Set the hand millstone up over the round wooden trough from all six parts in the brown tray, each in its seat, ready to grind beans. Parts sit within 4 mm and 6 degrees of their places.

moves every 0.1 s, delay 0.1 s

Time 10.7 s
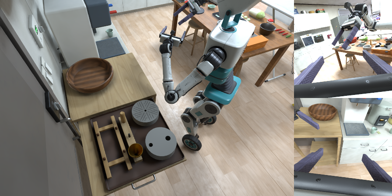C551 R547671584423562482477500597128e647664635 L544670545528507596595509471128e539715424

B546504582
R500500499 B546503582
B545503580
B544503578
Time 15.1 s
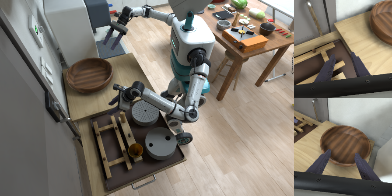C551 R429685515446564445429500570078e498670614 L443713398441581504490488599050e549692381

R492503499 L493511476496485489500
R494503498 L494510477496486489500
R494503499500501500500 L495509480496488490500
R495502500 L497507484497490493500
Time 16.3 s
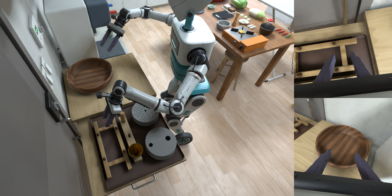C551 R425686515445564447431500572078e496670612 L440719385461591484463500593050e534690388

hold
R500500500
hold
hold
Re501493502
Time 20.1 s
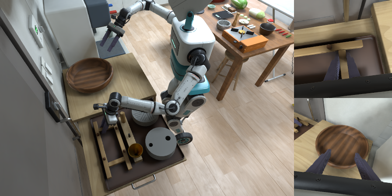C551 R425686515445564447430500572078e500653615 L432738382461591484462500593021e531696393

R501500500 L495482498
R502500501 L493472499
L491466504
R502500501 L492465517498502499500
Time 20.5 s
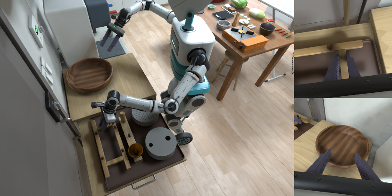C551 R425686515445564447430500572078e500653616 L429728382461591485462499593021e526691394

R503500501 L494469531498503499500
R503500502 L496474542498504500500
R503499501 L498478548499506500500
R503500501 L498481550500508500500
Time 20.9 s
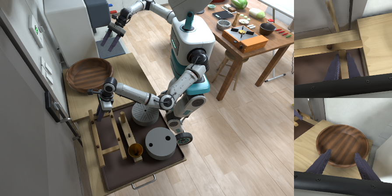C551 R426686516445564447430500572078e500653616 L427717396460590485467501594021e521688398

R503500501 L498483552500509499500
R503500502 L499485553499510499500
R503500502 L498486553499511500500
R504500502 L498489553500513500500
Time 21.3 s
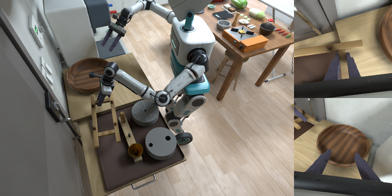C551 R428686516445564447431500572078e501653617 L426710419459591491480501598021e515686404

R504500501 L499491554500514499500e488493515
R504500501 L500493555500515499500e488492515
R504500502 L500494555499516500500e489496517
R504500502 L500496553499518500500e489498519
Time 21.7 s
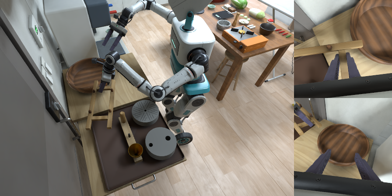C551 R429686517445564447430500572078e502653618 L426707442458591501501500600021e510684412

R505500502 L500497551500518500500e489498520
R505500502 L500498549500518500500
R504500502 L500498548499518500500
R504500502 L500499546499518500500
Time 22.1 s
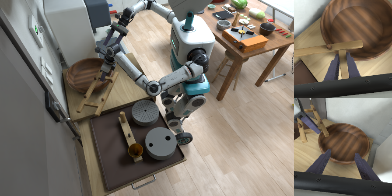C551 R431686517445564447431500572078e503653619 L426706465460591512529500596021e505683421

R504500502 L500499544499518500500
R504500501 L499499542500518501500
R504500501 L499499541499518501500
R503500502 L499499539499518501500
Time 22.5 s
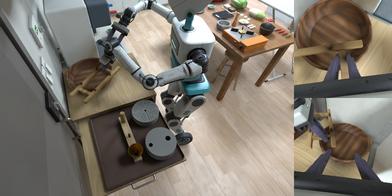C551 R433686518445564447430500572078e504654620 L426706486466591524557500582021e502680430

R503500502 L498498536499517501500
R503500501 L496499531500517501500
R503499501 L495499527500518501500
R502499501 L493499521499518501500
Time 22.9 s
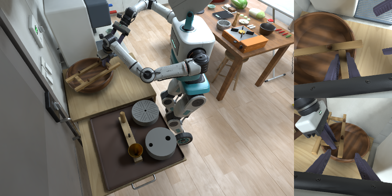C551 R434686519445564447430500572078e505654621 L425706499473591532575499566021e499676440

R502500501 L492498515499517501500
R502500501 L490498506499516501500
R502500500 L489500498499514501500
R502500500 L492506495499509502500
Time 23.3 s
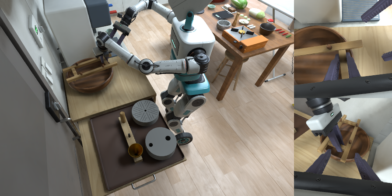C551 R435686519445564447430500572078e505654622 L421706505483591538590498543021e498666451

L496511495499504502500
R501500500 L498509496
hold
hold
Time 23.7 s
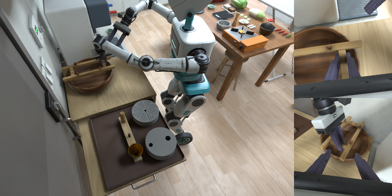C551 R435686519445564447430500572078e505654622 L420710503485591539593499538021e498667451

hold
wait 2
L499499500500500502500
hold
hold
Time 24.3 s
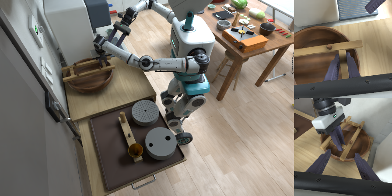C551 R435686519445564447430500572078e505654622 L420710503484591539593500538021e498668450

hold
L500504501
L501509501
L500511500
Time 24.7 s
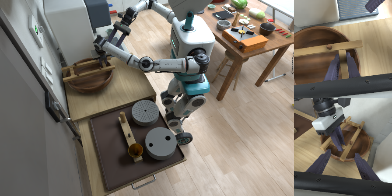C551 R435686519445564447430500572078e505654622 L420712503484591539593500538021e498670449

L500510499
L500509500
L499508500
L499505500
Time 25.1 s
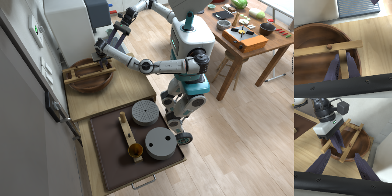C551 R435686519445564447430500572078e505654622 L420716503484590539593500538021e499673449

hold
hold
hold
hold
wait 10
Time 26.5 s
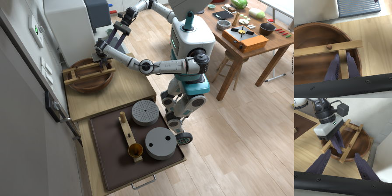C551 R435686519445564447430500572078e505654622 L420717503484590539593500538021e499673449

hold
hold
hold
L500501500500500499519
hold
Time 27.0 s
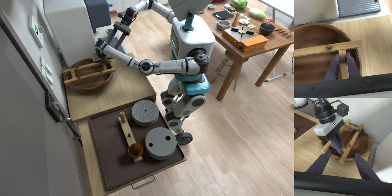C551 R435686519445564447430500572078e505654622 L420717503484591539593500538021e499673449

hold
hold
hold
hold
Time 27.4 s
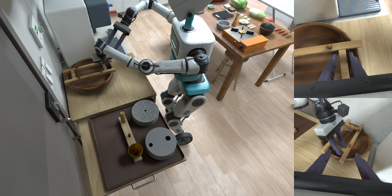C551 R435686519445564447430500572078e505654622 L420717503484591539593500538040e498672449

R502501498499500499500 L500496498
R505503493499500498500 L502488495
R508505487498500497500 L504478490
R510506483497500497500 L507472486e501496487
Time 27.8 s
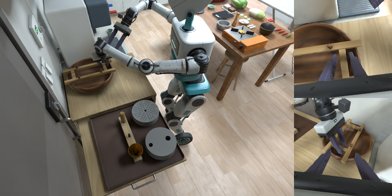C551 R437688516447565446431503572078e504654621 L421712501484591539593500538040e498671447

R512507479497500496500 L512469482500497501500
R515509474496500495500 L520470477501493502500
R518511470495500494500e489498485 L527475469502490502500
R519511468495500494500e488500484 L531482462502488502500
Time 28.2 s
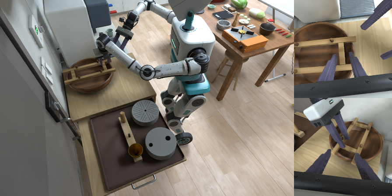C551 R444692505451565442431513571078e500654616 L429699491478589539589502546040e501675432

R519511468495500494500e487503483 L532489459502487502496
R520512468495500494500 L530495456502487502500
R519511469495500494500 L527499453503487502500e528516452
R519511468495500493500 L525502451503487502500e533509450
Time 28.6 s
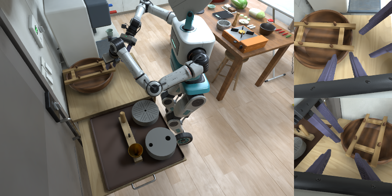C551 R452696491457565437433524570078e494656608 L441696471465587536577505563037e511684411

R519511468495500493500 L524505451502487502500
R519511469495500494500 L523507450502487502500
R519511469495500494500 L522509450502487502500
R519511468495500494500e490508478 L520509449502487502500
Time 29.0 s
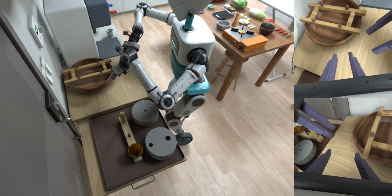C551 R460701477463564432436536568078e489660598 L451698450455584531563506578036e528688392

R519511468494500494500 L520510449502488502500
R519511469494500494500 L520510449502488503500
R519510469495500494500 L520510449502487503500
R519510468495500494500 L520510449502487502500e557493478
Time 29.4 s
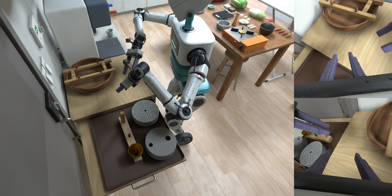C551 R468706463469561427440547565078e485665587 L460702427446580524546505588036e550689379

R517510471495500494500 L518509454502489502500e552491484
R513508477496500495500 L515507463502491502500e544487489
R512506481497500496500 L513506468501492502500
R511506483497500497500 L512506471501492502500e538473493
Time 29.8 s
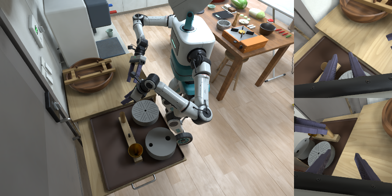C551 R475710452474559424444555562078e483671578 L466706410440578518533504594036e572683373

R510506484497500497500 L510505475501494501500e528485497
R508505486497500497500 L509504479500495501500e516507502
R507504487498500498500 L509505479500495501500
R508504487498500498500 L509505478501494501500
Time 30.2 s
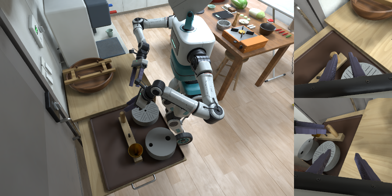C551 R478712446476557421447560560078e483676573 L470707400437576513524504597036e581684373

R509505485498500497500e500507489 L510505474501493501500
R512507479497500496500e501510484 L514507464501491501500
R515509475496500495500e503515479 L519509454501489502500
R515508476496501495500e504517481 L520510451501488503500
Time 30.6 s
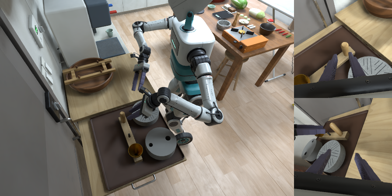C551 R483715437480555419450566557078e484680566 L476710385433574507512502599036e586698379

R512507481496501496500e504514484 L518509457501489502500
R508505485497500497500e504512487 L513506468501491501500
R507504489498500498500e503509491 L508504478501494501500
R503501494 L504502489500497500500
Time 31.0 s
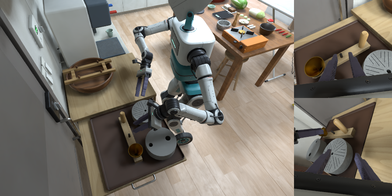C551 R487717430481552417454570554078e485685560 L482713370430572499499500600036e591706384

hold
hold
hold
L496505500
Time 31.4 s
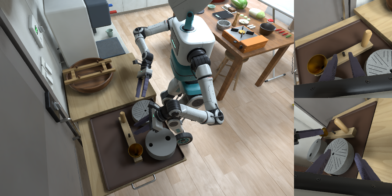C551 R488717430481552417454571554078e485686559 L483713369431572498498500600036e591706383

L492511500
L487517500
L483520500
L481522499
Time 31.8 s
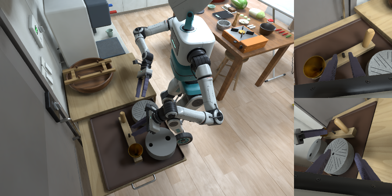C551 R488717430481552417454571554078e485686559 L477720369431572498498500600036e589706383

R500499500 L482522499
L486519500
R499499499 L490513500
L495506500
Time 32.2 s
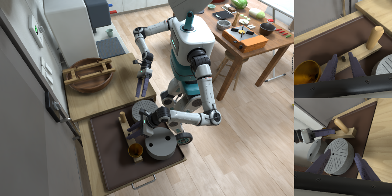C551 R488717429481552417454571554078e485685559 L471728369431572498498500600036e587706383

R500500500
hold
L500500500500500500464
hold
L500500500
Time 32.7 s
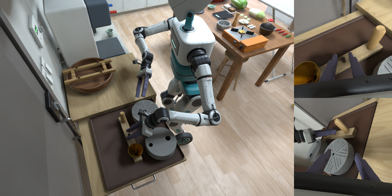C551 R488717429481552417454571554078e485685559 L471728369431572498498500600036e586706383

hold
hold
hold
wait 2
L500492500
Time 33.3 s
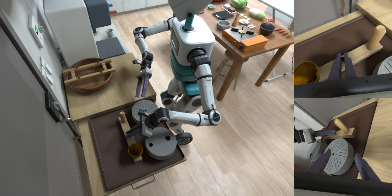C551 R488717429481552417454571554078e485685559 L471728369431572498498500600010e586706383

L500483501
L503475505500502500500
L508471512500504500500
L516475525500508500500
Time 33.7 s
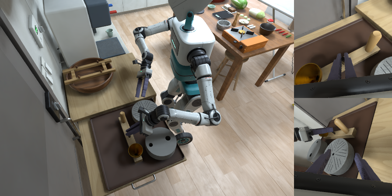C551 R488717429481552417454571554078e485685559 L472720370431572500500500600010e586703381

L523483537500512500500
L526488542500515500500
L526490544501515500500
L526494545501515499500
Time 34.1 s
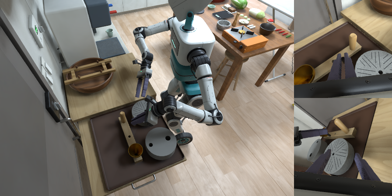C551 R488717429481552417454571554078e485685559 L482713386431572511517501599010e591707384

L526497546501515499500
L523499544500514500500
L518502539500512500500
L510507526501508499500
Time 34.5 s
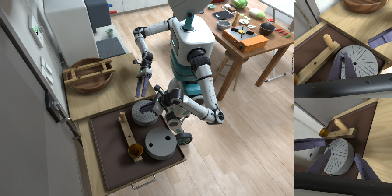C551 R488717429481552417454571554078e485685559 L493711407435572526538501592010e594711388

L504510512501504499500
L501508504
hold
hold
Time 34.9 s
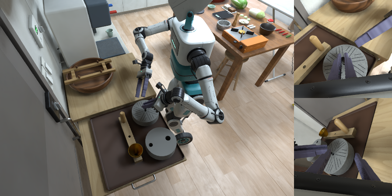C551 R488717429481552417454571554078e485685559 L494714410437572529542500591010e595713389

hold
L500500500501500502500
L500499499502500505500
L500499499503500506500
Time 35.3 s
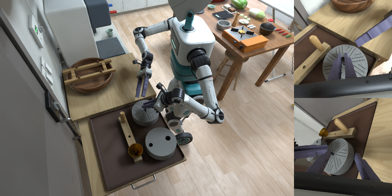C551 R488717429481552417454571554078e485685559 L494714410435569530542500591010e596715392

L500500500503500505500
L500500500
L500500500500500501500
hold
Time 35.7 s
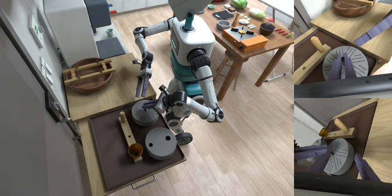C551 R488717429481552417454571554078e485685559 L494714409431565532542500591010e598718395

hold
L500501501500500498500
L500502502499500496500
L499504502499500495500
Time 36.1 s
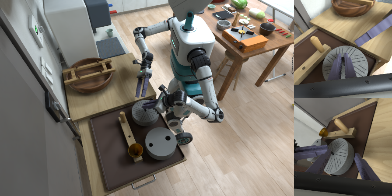C551 R488717429481552417454571554078e485685559 L494715410433568531542499591010e597716393

L500505501
L500505500
L500505500
L500507500
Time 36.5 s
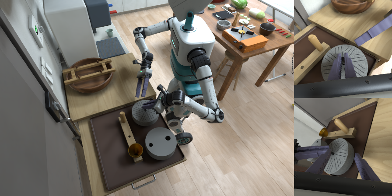C551 R488717429481552417454571554078e485685559 L494716410435569531542499591010e597716393

L500500500500500500500
hold
hold
hold
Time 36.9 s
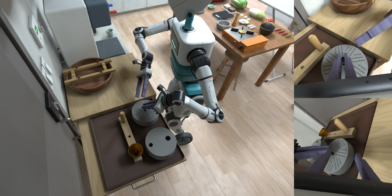C551 R488717429481552417454571554078e485685559 L494716410435569531542499591010e597716393

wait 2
L500498500
L500496500
L500496500499500500500
hold
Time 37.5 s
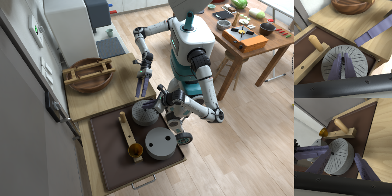C551 R488717429481552417454571554078e485685559 L494715410435569531542499591010e597715392

hold
hold
L500501500500500498500
L500502499499500495500
L499503498498500495500
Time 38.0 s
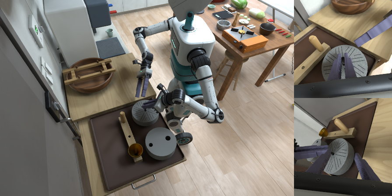C551 R488717429481552417454571554078e485685559 L494715410436571530542499591010e595713390

L499504499
L500506500
L501506500
L500499500
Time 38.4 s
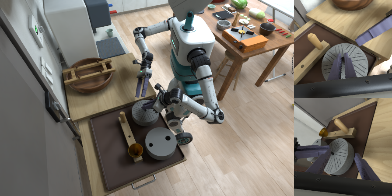C551 R488717429481552417454571554078e485685559 L494717410439573529542499591010e596713390

hold
hold
hold
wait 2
L500497500
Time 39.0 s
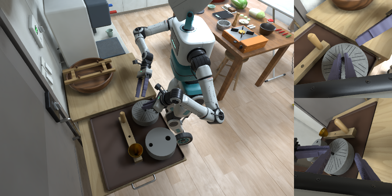C551 R488717429481552417454571554078e485685559 L494717410439573529542499591010e595712389

L500495500
hold
hold
hold
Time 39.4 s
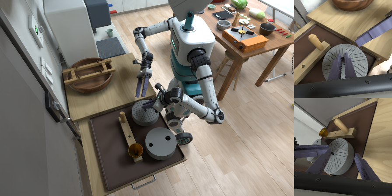C551 R488717429481552417454571554078e485685559 L494715410438573529542499591010e595712389

hold
L501500500499500500500
L501501500
L500503500
L500505500
L500506500
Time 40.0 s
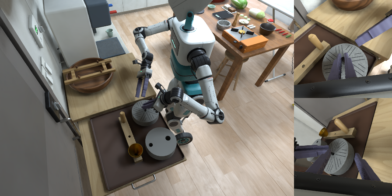C551 R488717429481552417454571554078e485685559 L494716410439574528542500591010e595712389

L500506500
L500505500
L500505500
L500506500
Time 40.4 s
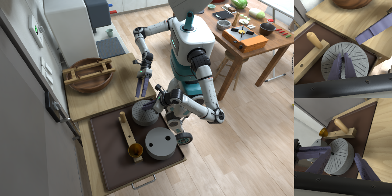C551 R488717429481552417454571554078e485685559 L494719410438573529542500591010e596713390

L500506500
L500506500
L500506500
L500505500
